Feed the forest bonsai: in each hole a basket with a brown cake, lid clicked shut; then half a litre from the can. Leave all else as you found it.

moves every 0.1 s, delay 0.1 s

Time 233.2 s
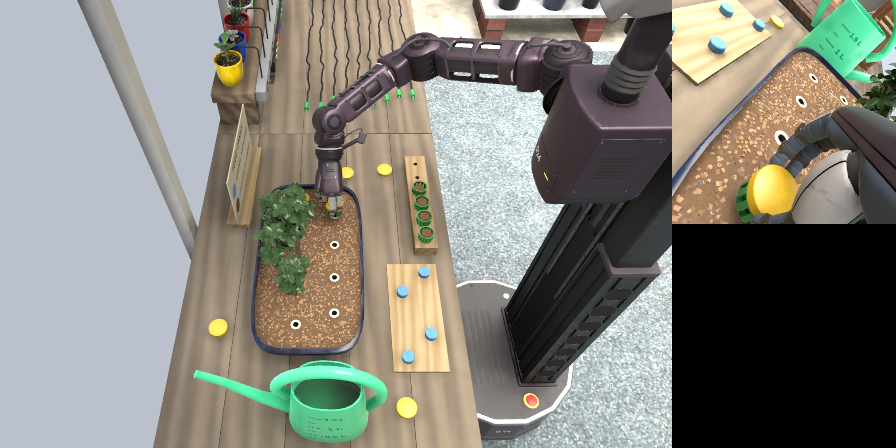C553 R495738447500600500502500400035t512514604i520562605m505563605r491536547l482535543e545675505

R501508499t501509499i499496499m500495499
Rt500503500i500499500m500498500
Rt500499500i500501500m500501500
Rt500497500i500503500m500503500
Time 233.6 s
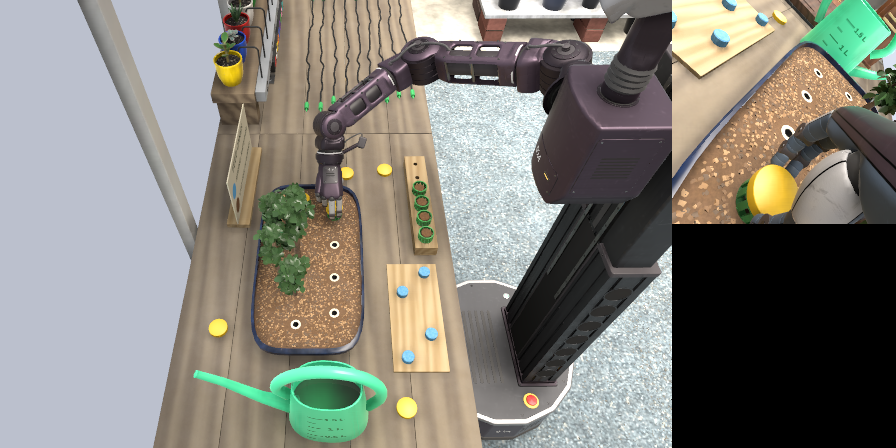C553 R495740447500600500502500400038t512513604i520563605m505564606r491536547l482535543e545676504

Rt500495500i500505500m500505500
Rt500495500i500507500m500506500r500500501l500499503
Rt500498500i500505500m500504500r500498505l500499502
Ri500502500r500499504l501498505
Rl500499502
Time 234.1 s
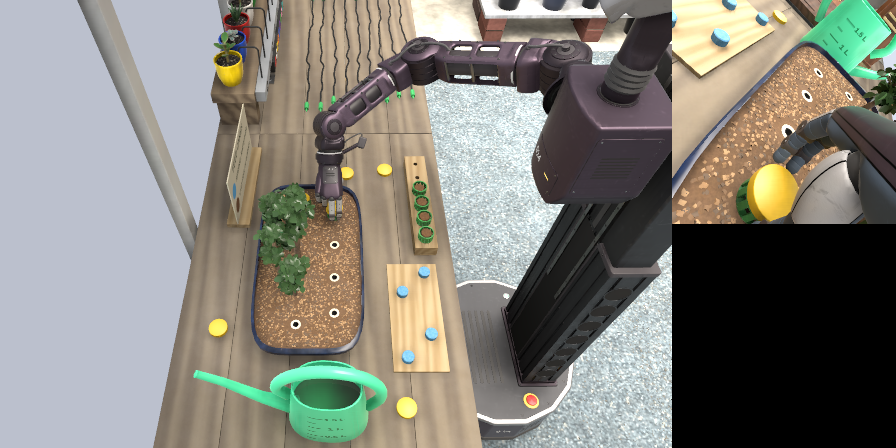C553 R495740447500600500502500400048t512508604i520569605m505569606r492535550l481534545e545676504

Rr500498503
Rr500498503l501499502
Rr500499503
Rl501499502
